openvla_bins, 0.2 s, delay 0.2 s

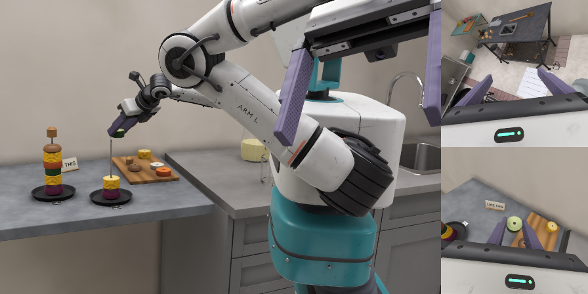R -340 -55 1482, -63 48 61, 62 -16 77, 42. L 119 -25 407, -30 80 -53, -78 12 62, 128. Base. Camera 494, 6 -97 -25

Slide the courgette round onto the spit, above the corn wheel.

134 126 90 129 116 125 83 128 128 128 128 128 128 255 128 128 128
